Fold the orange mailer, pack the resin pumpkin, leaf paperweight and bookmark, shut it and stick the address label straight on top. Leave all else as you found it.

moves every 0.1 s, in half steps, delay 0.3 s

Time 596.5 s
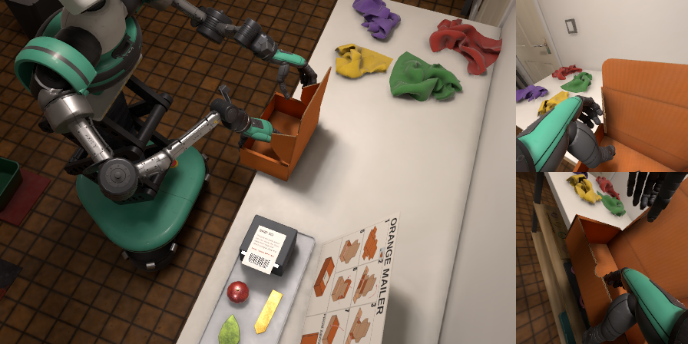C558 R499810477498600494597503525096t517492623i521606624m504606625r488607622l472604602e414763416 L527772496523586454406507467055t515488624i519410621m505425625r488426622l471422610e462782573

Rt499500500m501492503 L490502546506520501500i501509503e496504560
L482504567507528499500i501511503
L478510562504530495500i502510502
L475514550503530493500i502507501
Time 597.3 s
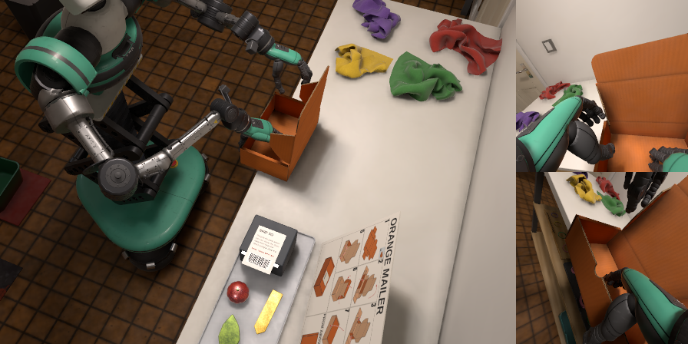C558 R499810477498600494597503525096t515492623i521606624m504606625r488607622l472604602e414763415 L522774504518590461402519497046t515484625i521423625m504423625r488422622l472420610e460782588

L492508518
L501504503502504501500i499499500
Rm501491503
L505502498500500500500
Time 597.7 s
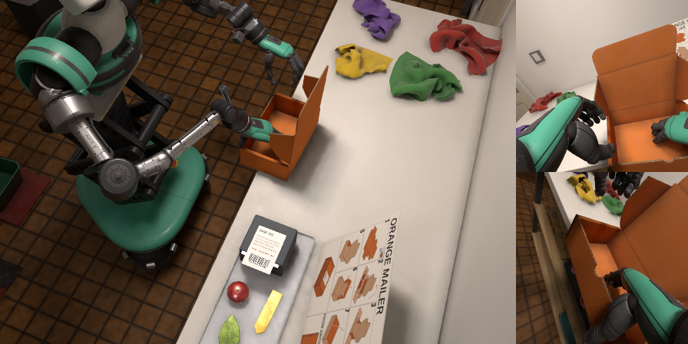C558 R499811477498600494597503525096t515492623i521606624m504607625r488607622l472604602e414763416 L516776513516590460405525517046t515484625i522424625m505423625r488422622l472420610e453781604

hold
Rm501491504
hold
hold
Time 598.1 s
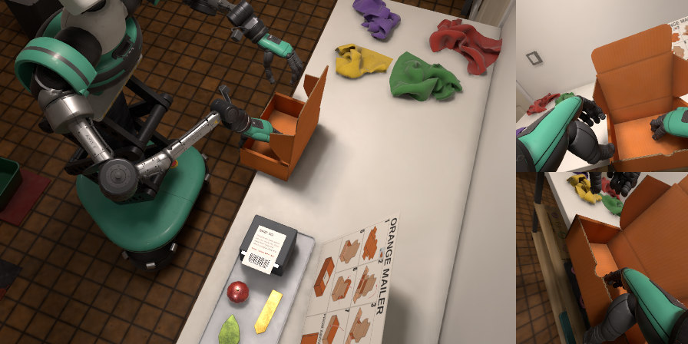C558 R499811477498600494597503525096t515492623i521606624m504607625r488607622l472604602e414763416 L516777513516591461405525519046t515484625i521423625m505423625r488422622l472420610e452781605

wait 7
Rm501492502
hold
hold
L503502499
hold
Rt501500500m502492503
hold
hold
hold
Rt499500500
hold
hold
hold
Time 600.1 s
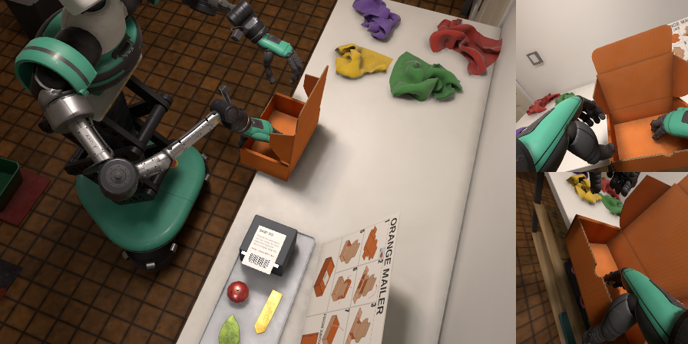C558 R499810477498600494597503525096t515492623i521606624m504607625r488607622l472604602e414763416 L516777513516590460405525519046t515484625i521423625m505423625r488422622l472420610e452781605

Rt499500500
Rm501491503
hold
hold
hold
hold
hold
hold
hold
Rt499501500
hold
hold
hold
Rm501491504
hold
hold
hold
Rt501500500
Rm501492502
hold
hold
hold
Rt499500500
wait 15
Rm501492502
hold
hold
Le508484512
Le517460530
Le522444539
Rm501492503 Le520440538
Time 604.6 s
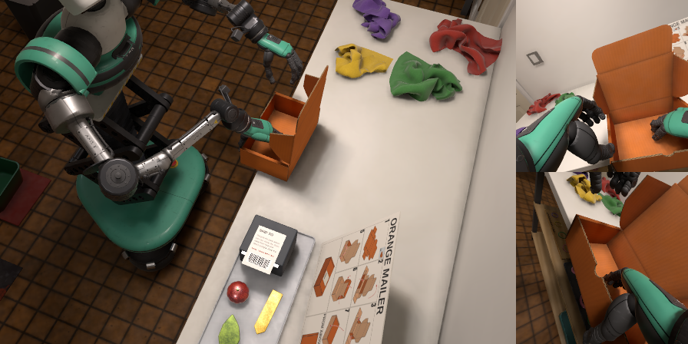C558 R499811477498600494597503525096t516492623i521606624m504607625r488607622l472604602e414763416 L516777513516590460405525519046t515484625i521423625m504423625r488422622l472420610e452781605

Le520440533
Le516446527
L504504500
Rm501492504
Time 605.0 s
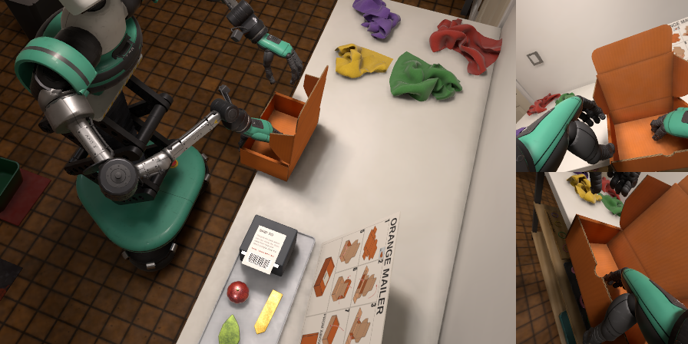C558 R499811477498600494597503525096t516492623i521606624m504607625r488607622l472604602e414763416 L516777513516590461405525519046t515484625i521423625m505423625r488422622l472420610e456771611

hold
hold
hold
hold
hold
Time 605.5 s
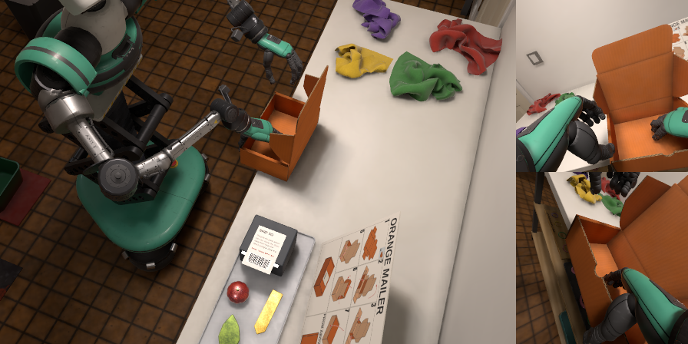C558 R499810477498600494597503525096t516492623i521606624m504607626r488607622l472604602e414763416 L516777513516590460405525519046t515484625i521423625m505423625r488422622l472420610e458765615

hold
Rm501492502
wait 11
Rt501500500m501492503
hold
hold
hold
Rt499500500
hold
hold
hold
hold
Rt499500500
hold
hold
hold
hold
hold
hold
hold
hold
L510458498500510500500t500496500i500503500m499503500r500504500l500502500
L517414497501518498500t500495500i500505500m499505500r500505500l500503500
L525392489504520497500t500495500m500505500r500505500l500503500e536458479
Rm502491503 L531400477508518497500t500496499i500502500m500501500r500503500l500505500e546462458
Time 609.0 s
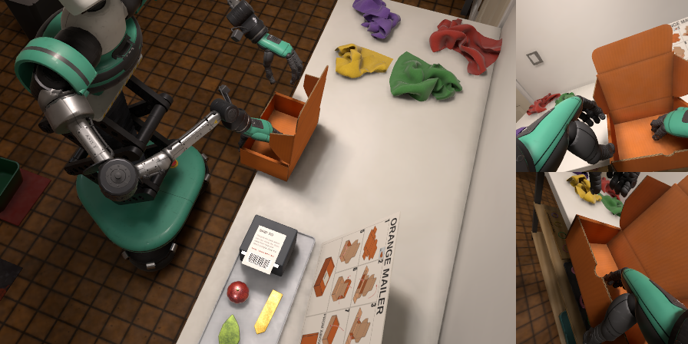C558 R499810477498600494597503525096t515492623i521606624m504607625r488607622l472604602e414763415 L516777513516590460405525519046t515484625i521423625m505423625r488422622l472420610e458765615

L542406462514512498500t501486497i500506499m500503499e559462430
L550412450518508500500t500497499i500501500m500501500l500502500e565456409
L550414444521506499500t500493499i500504500m500503500
Rt501500500 L551418442519506498500t499506502i500498501m500500501
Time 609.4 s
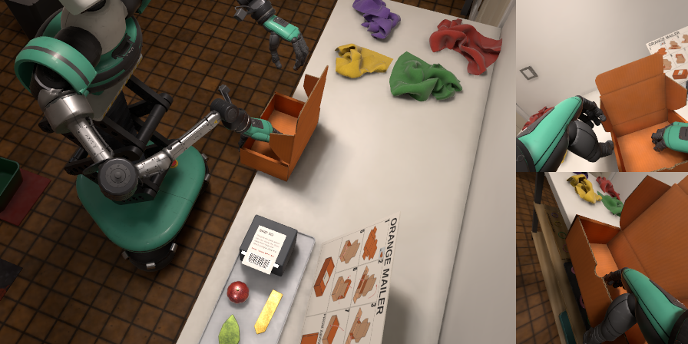C558 R499810477498600494597503525096t515492623i521606624m504607625r488607622l472604602e414763416 L519758511513591461409526531036t515479625i521428625m504428625r488427622l472424610e464758611

L555440433512504497500
L558468423507500499500t500506501m500499500
L553500428
Rt499500500 L542522442
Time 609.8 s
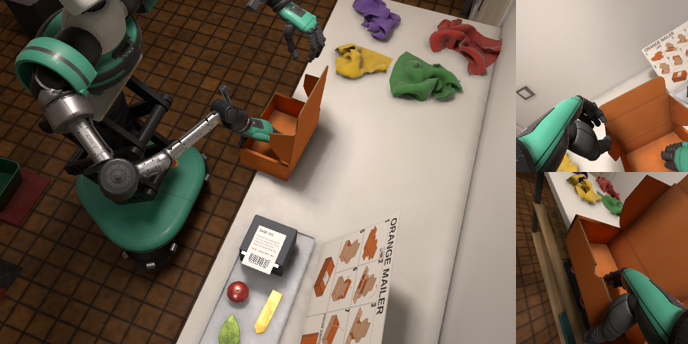C558 R499810477498600494597503525096t516492623i521606624m504606625r488607622l472604602e414763416 L528740501511596473411522539026t515472623i521431625m504430625r488428622l472426610e477747591

L525548470
Rm501491504 L511562490
L506548501
hold
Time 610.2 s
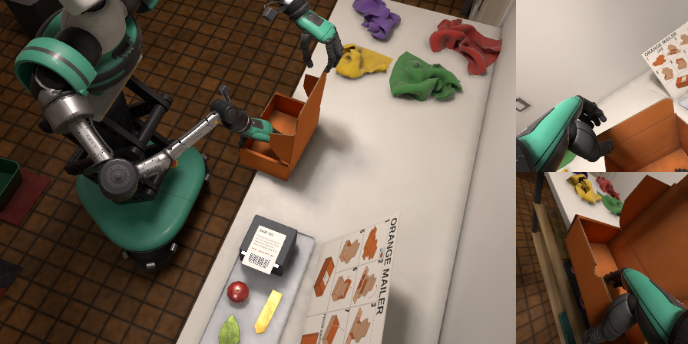C558 R499810477498600494597503525096t516492623i521606624m505607625r488607622l472604602e414763416 L538736488511597476411520541034t515478625i521429626m504429625r488428622l472426610e480741575

Rm501492503
hold
Rt499500500m501492502 L504504500
hold
